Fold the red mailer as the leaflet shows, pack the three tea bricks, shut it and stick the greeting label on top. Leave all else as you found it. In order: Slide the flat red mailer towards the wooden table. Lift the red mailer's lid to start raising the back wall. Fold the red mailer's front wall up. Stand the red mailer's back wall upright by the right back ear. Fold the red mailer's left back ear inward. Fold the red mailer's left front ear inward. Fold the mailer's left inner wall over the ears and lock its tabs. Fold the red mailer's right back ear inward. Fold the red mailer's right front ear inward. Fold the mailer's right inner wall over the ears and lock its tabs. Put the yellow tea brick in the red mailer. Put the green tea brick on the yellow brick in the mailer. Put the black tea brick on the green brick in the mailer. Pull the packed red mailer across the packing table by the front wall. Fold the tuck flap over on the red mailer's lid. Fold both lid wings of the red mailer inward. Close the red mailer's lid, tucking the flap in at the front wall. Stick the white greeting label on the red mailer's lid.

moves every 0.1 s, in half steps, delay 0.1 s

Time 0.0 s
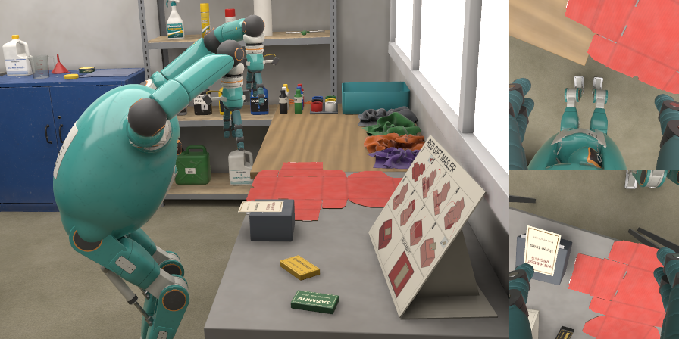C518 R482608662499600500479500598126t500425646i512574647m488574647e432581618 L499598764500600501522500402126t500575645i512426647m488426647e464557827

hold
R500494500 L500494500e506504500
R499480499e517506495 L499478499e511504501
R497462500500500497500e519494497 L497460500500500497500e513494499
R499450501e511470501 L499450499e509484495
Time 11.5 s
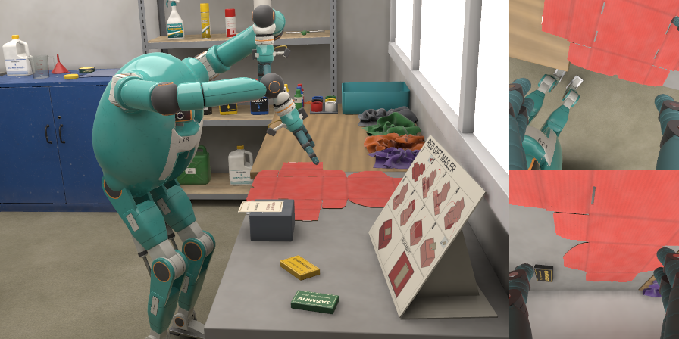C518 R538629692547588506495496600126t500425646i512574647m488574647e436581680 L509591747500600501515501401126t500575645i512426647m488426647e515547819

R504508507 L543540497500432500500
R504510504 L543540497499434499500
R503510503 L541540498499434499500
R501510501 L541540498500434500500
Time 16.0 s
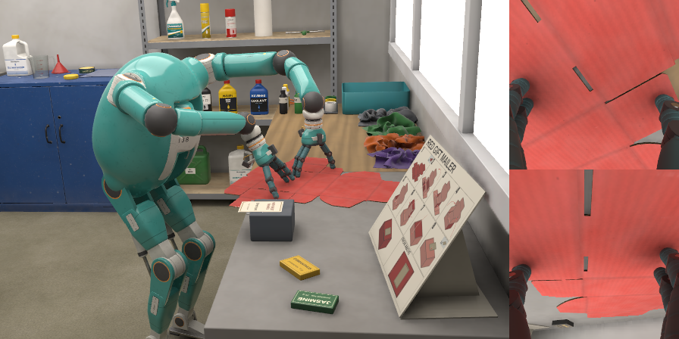C518 R516663715547587487532496595126t500423644i512576646m488574647e431596677 L547662757501600499588500547126t500575645i512425646m488425646e527580825

R500492497503498503500i500493503 L501492504503498503500i500505502
R506474492503496503500t500508503 L503476500501496501500m500503502
R518478481500492500500t500505502i500496502 L505482493500492500500t500499501i500502501m500501501
R521498476500488500500t500498499i500502499 L502504490500490500500t500501500i500498499m500499500
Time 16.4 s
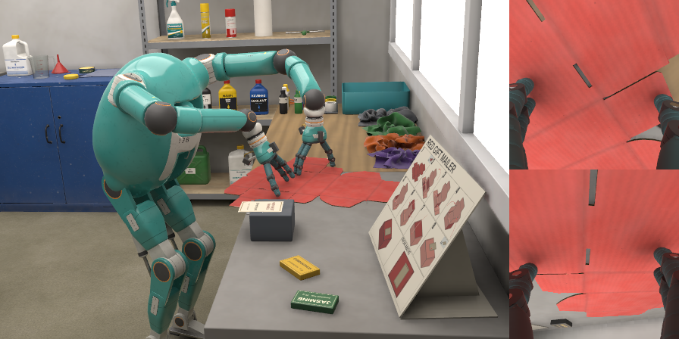C518 R517660714546588489530496595125t500429647i512570648m488574647e430595677 L548659757500600500587500549126t500574646i512429648m488427647e527579825

R512520484t500495498i500504498 L499524493501492501500t500501500i500497499
R505526493500496500500 L500526497m500499499
R501518501 L501518501
hold
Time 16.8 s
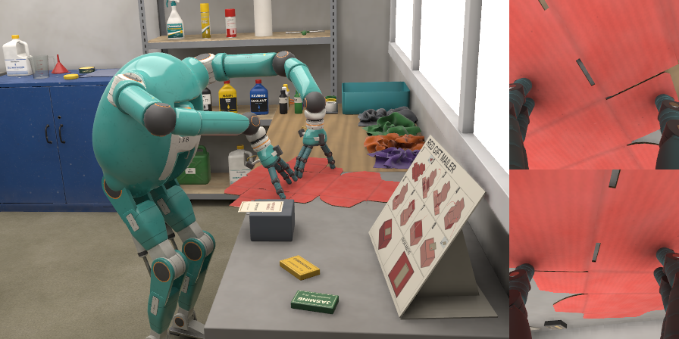C518 R519663711546588491525496597126t500425646i512573647m488574647e430595676 L548662756500600500585500553126t500576646i512427647m488426647e527581823

L501514501500500500500t500499500
hold
hold
R499512499i500501500 L500514500
R497516503500502500500 L500516503
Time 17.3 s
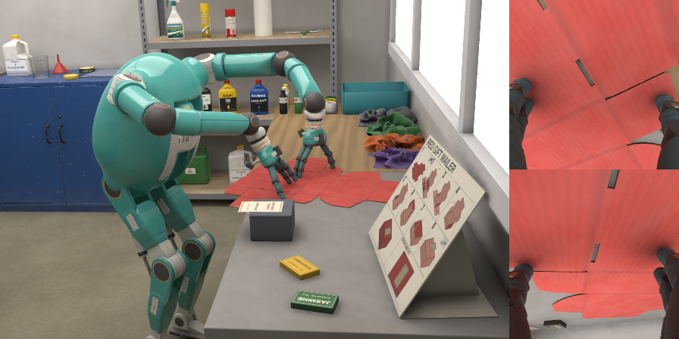C518 R519663711547588492525496597126t500424645i512574647m488574647e430596677 L548662756500600500585500553126t500576645i512426647m488426646e527581823

R485518513500510500500 L498516507500508500500i500499499
R475516525501516501500 L498516513501514501500
R479516521t500502501e505504503 L499516511501512501500
Lt500498501
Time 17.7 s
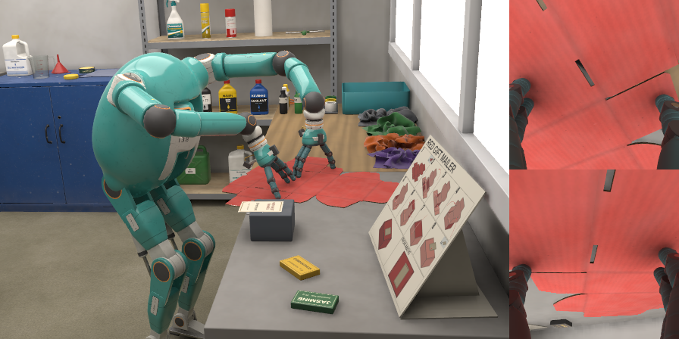C518 R517663714547587488531496595126t500423644i512575646m488574647e430597677 L547662757500600500588500548126t500576645i512426646m488426646e527581824

Rt500504502
Ri500499500 Li500500501
Lt500500501i500501501
Rt500505502i500498501
hold
Rt500506503
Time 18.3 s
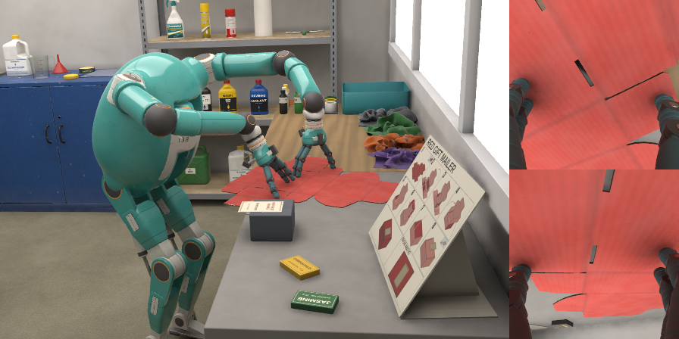C518 R516663715547587488532496595126t500423645i512575646m488574647e430596677 L547662757501600500588500548126t500575646i512425646m488425646e527580825

Ri500497501 Lt500500499
Rt500507503
hold
hold
Ri500496502
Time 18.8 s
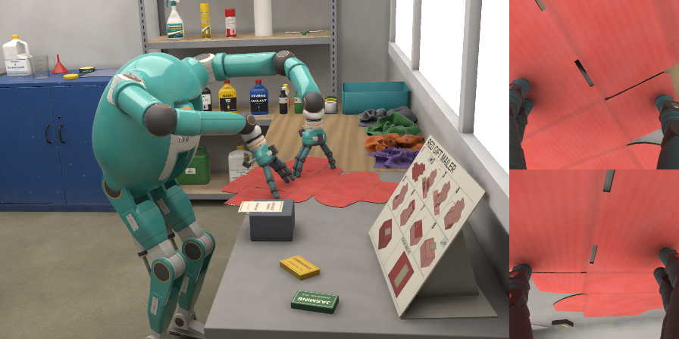C518 R516663714547587488532496595126t500423645i512576646m488574647e430596677 L547662757500600500588500548126t500576645i512425646m488425646e527581825

Rt500502500i500498501 Lt500499501m500501501
hold
Li500502501
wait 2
Lm500502501
hold
Rt500503502
Rt500504502
R496510504 L500512506i500502501
R493484507498498504500t500505502 L500488506m500502500
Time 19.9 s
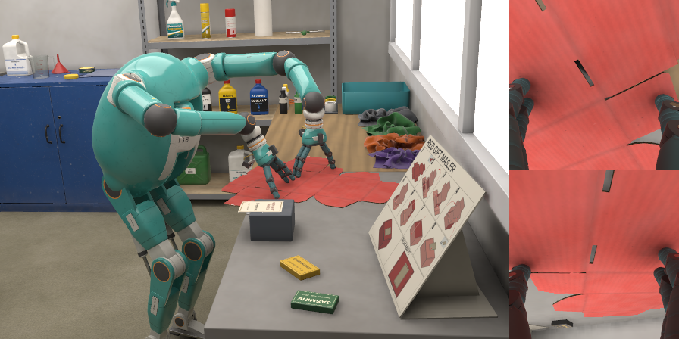C518 R516663715547587488532496595126t500422644i512575646m488574647e430596677 L547662757500600499588500548126t500575645i512426647m488426647e527581825

R490454509496494504500t500508502i500494501m500496500 L503462503t500495500i500506500m500505500
R488450516491486502500t500513500i500487500m500488500 L510440499497498500500t500488500i500512500m500512500
R479474524490480504500 L516442499492492500500
R476492527487476504500t500509499i500490499m500489499 L523462501487488501500t500490499i500510499m500510499
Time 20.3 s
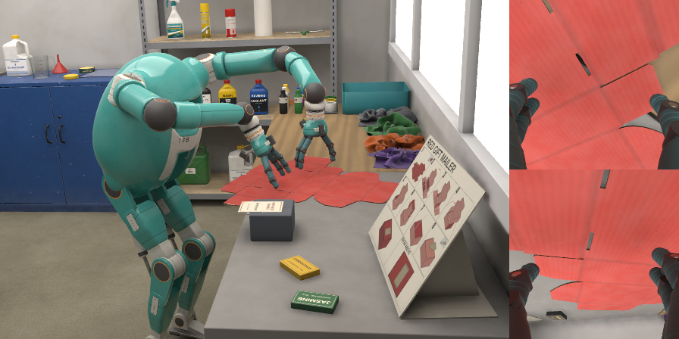C518 R514655718546588488524501597115t500434646i512566647m488566647e430592676 L549653757500600498587501549116t500567646i512435647m488435647e527576826

R476498527487476504500t500506499i500489499m500490499 L533478500486484502500t500493499i500510499m500510499e504490523
R476502527486476505500t500505500i500488500m500489500 L535490501486484502500t500494500i500511500m500510500e503494519
R476502527486476505500t500505500i500488500m500488500 L534496499486484502500t500494500i500512500m500512500e505504520
R477502528487476504500t500507500i500487497m500487498e510488505 L533500500484484503500t500493500i500512498m500512498
